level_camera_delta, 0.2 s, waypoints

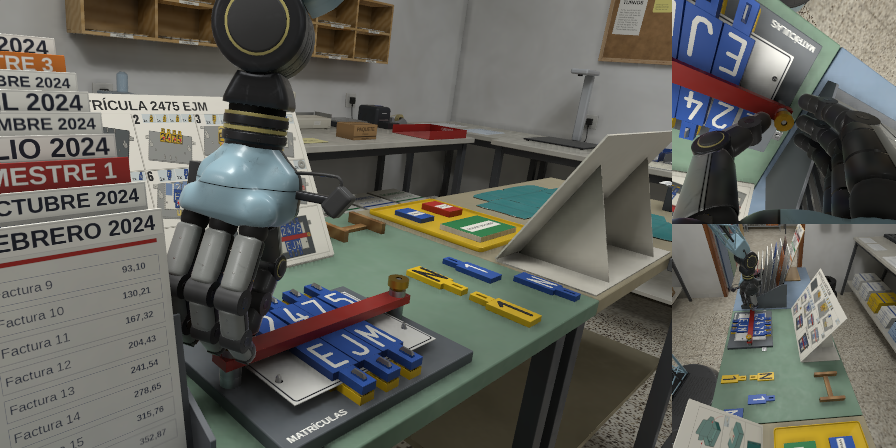R -79 252 471, -5 99 -12, -37 -13 -92, 33, tips 0 -30 176, 30 27 178, 0 27 178, -30 26 178. Base. Camera 335, 3 29 96, 100 -9 0

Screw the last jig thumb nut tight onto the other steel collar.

R498500499500449501500t500500500i500500500m500500500r500500500 B500500500
